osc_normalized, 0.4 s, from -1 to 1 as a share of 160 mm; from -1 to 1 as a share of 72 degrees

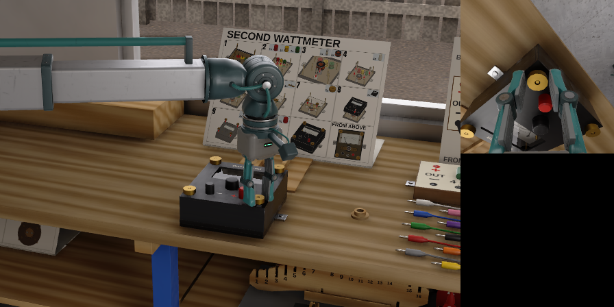R 913 371 85, 0 0 -100, -69 -73 0, 29. Base. Camera 1167 -916 702, -22 90 -38, 97 24 1

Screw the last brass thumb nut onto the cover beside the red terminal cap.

[0.000, 0.000, 0.000, 0.001, 0.000, 0.712, 0.40, 0.000, 0.000, 0.000]
